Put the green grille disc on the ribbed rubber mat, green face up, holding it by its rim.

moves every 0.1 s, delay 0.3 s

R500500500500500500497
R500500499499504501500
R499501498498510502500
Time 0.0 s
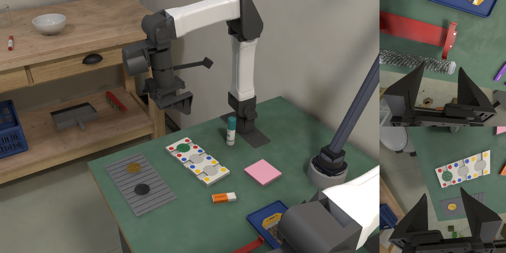C536 R493648472502600499550498413075 L546655324500600502551502414075

R498503496497518502500
R498505495496525503495
R498508495496530503500
R498510493496533503500
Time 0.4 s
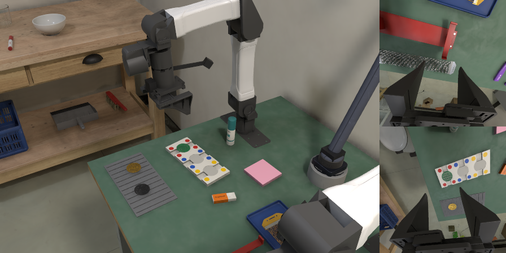C536 R493648472501600499548498412072 L546655324500600502551502414075

R497511492495534504500
R496513490495535504495
R496516490495536504500
R495518489495536504497
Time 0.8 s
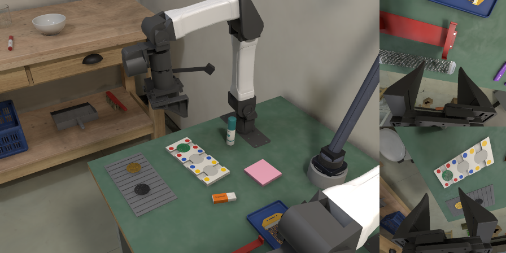C536 R493650472500600498527498404067 L546655324500600502551502414075

R494521490495536505500
R493523491496536505500
R491525492496537506500
R491527493497537506496
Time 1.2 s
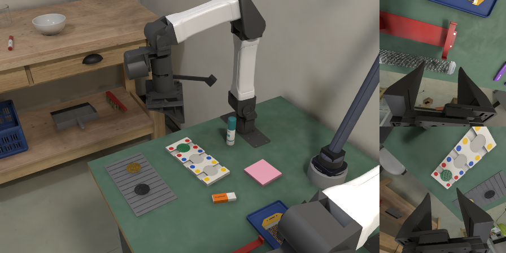C536 R493655470498600497498497400059 L546655324500600502551502414075

R490529493497537506500
R490530493497537506500
R491529495497537506500
R491527496497537506500
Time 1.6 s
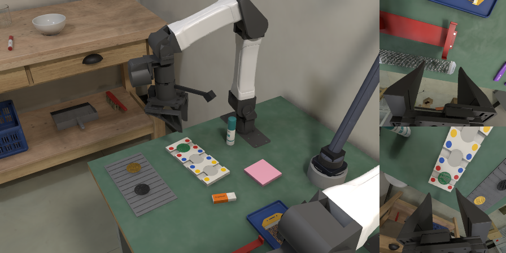C536 R493663469497600497469496405055 L546655324500600502551502414075

R492523498498536506500
R492519499498535505500
R493514500499531505500
R494510501499526504500
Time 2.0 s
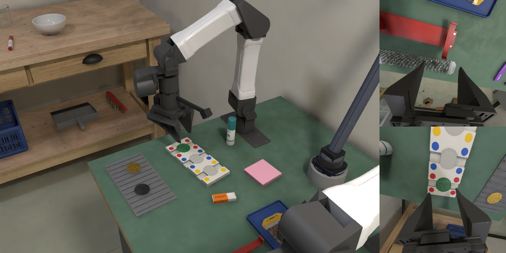C536 R494671468495600497443495418055 L546655324500600502551502414075

R495506501500520503500
hold
hold
hold
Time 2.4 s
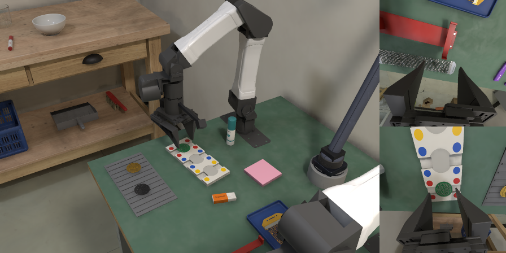C536 R494676467494600497425493435055 L546655324500600502551502414075

R497502503
R497506504500504501500
R496511505500504500500
R496513506
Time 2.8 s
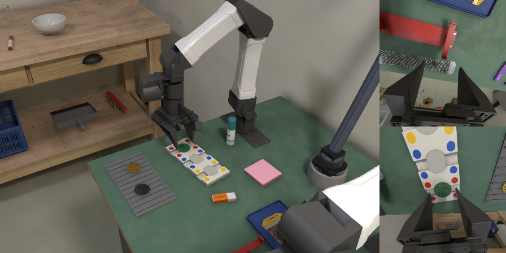C536 R493676467493600497420493440055 L546655324500600502551502414075

R495514505500504500500
R497516504
R499517503
R501516502501502499500
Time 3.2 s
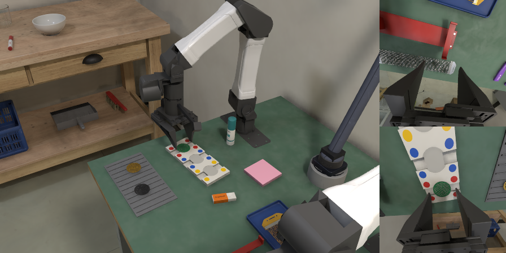C536 R492677468493600497419492442055 L546655324500600502551502414075

R502515502
R501512502
R501510502501502499500
hold
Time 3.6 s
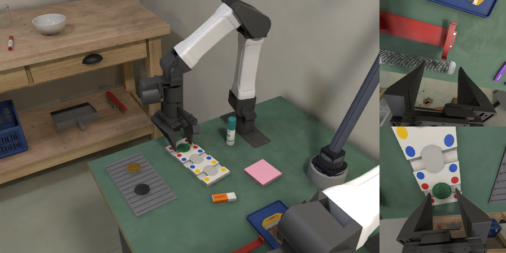C536 R492680468493600497418493443055 L546655324500600502551502414075

hold
R501506502501502499497
R501506502501502499496
hold
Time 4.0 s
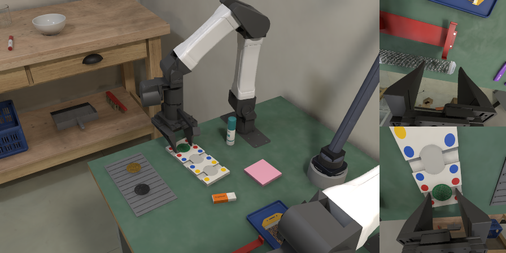C536 R492682468493600497418493443055 L546655324500600502551502414075

R501506502501502499497
hold
R502506502501501499497
hold
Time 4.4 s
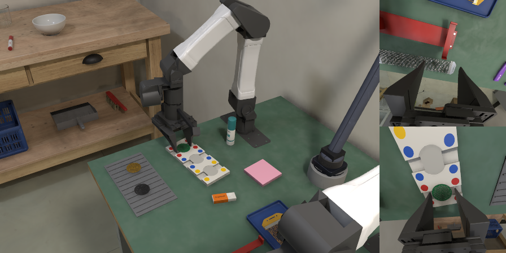C536 R492682468493600497418493443048 L546655324500600502551502414075

R502506502501501499497
hold
R501506502501501499497
hold
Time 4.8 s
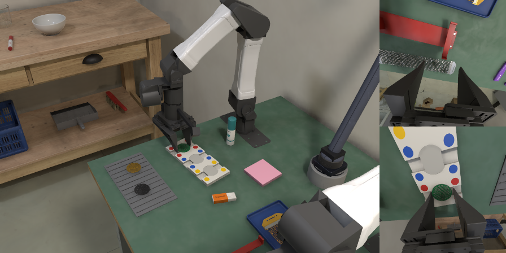C536 R492682468493600497418493443042 L546655324500600502551502414075

hold
R502504502
R504495503501501498500
R506485503502501497500
R504476500
R497468494503501497500
R481465481502502500500
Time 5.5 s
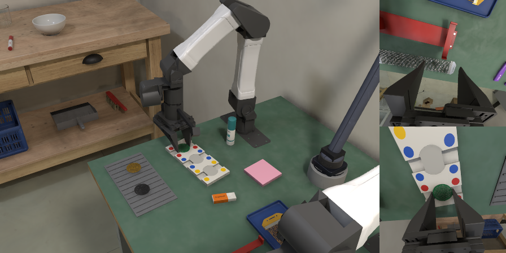C536 R492682468493600497418493443041 L546655324500600502551502414075

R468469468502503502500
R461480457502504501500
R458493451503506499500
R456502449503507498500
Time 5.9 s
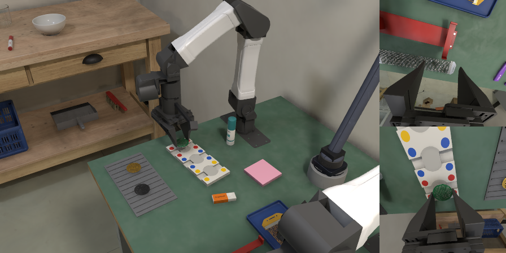C536 R490674466494600498418494443041 L546655324500600502551502414075

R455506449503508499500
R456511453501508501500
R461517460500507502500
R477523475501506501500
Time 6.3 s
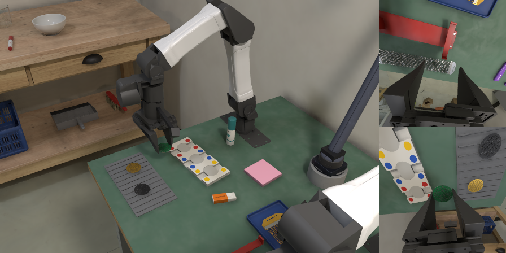C536 R478671451493600498417493444041 L546655324500600502551502414075

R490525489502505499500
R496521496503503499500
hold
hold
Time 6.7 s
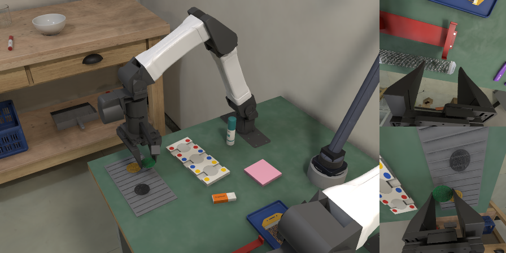C536 R469675440493600498415493448041 L546655324500600502551502414075

R499509499502501500500
R499509499
R501511496
R503515494501500499500
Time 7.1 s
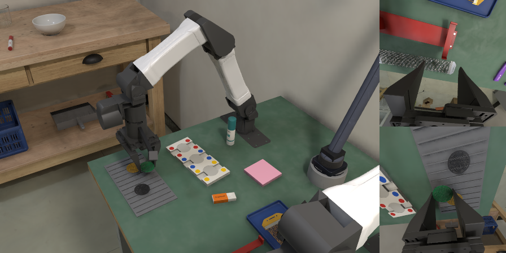C536 R468678440493600499414494450041 L546655324500600502551502414075

R504517492
R505518492
R505519494
R505518495501500499500
R504517496
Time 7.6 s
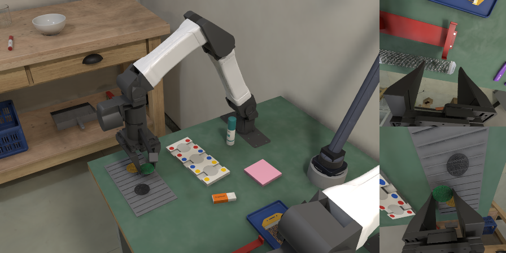C536 R468678438493600499414493449041 L546655324500600502551502414075

R503518497
R503519498
R504520499502501498500
R504519500
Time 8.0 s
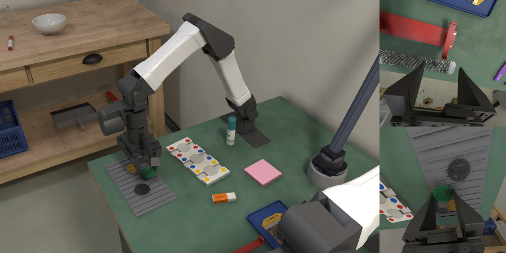C536 R469681437493600498414493449041 L546655324500600502551502414075

hold
hold
R504516501502500498509
hold
hold
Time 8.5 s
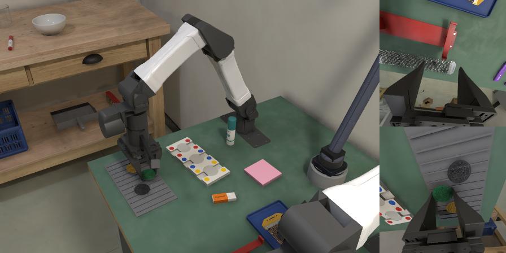C536 R469682436493600498414493449041 L546655324500600502551502414075

hold
R503506500
R504488502
R505469503
R505451503
R502437501500501501500
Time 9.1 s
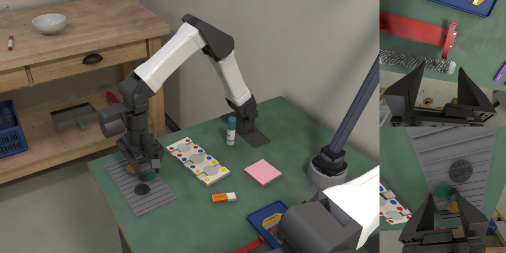C536 R470682437493600499414494449050 L546655324500600502551502414075

R496432497498501504500
R497440498498501505500
R500458500
hold
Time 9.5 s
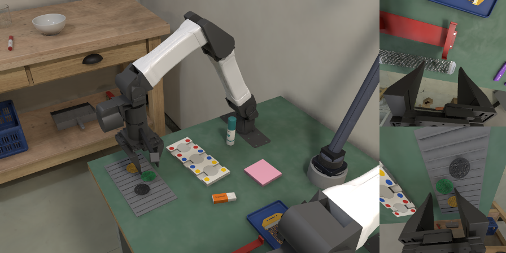C536 R470673437495600500414495449050 L546655324500600502551502414075

hold
R504490502
hold
hold
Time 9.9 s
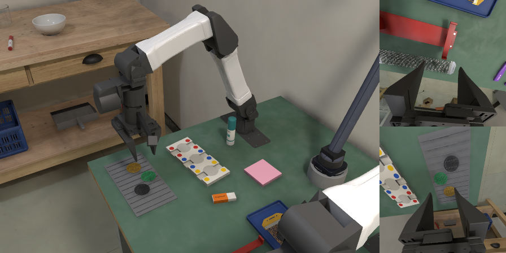C536 R469663436492600498414492449050 L546655324500600502551502414075

hold
hold
R499490499499500503500
hold
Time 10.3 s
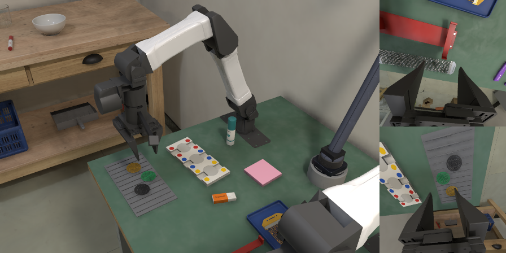C536 R470663437493600499414494449050 L546655324500600502551502414075

hold
R499490499
hold
hold
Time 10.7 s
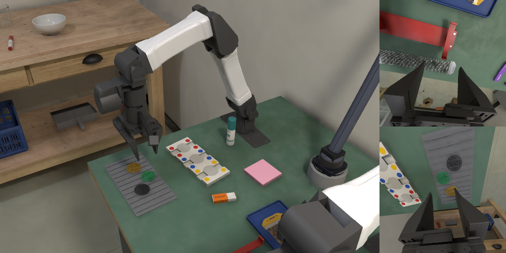C536 R470663437493600499414494449050 L546655324500600502551502414075

hold
hold
hold
hold
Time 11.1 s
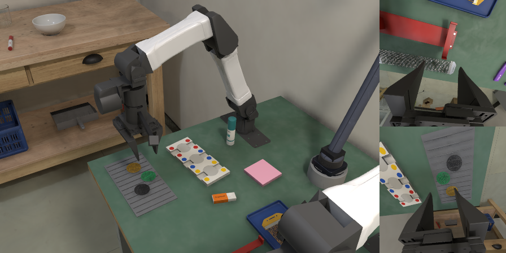C536 R470663437493600499414493449050 L546655324500600502551502414075

done
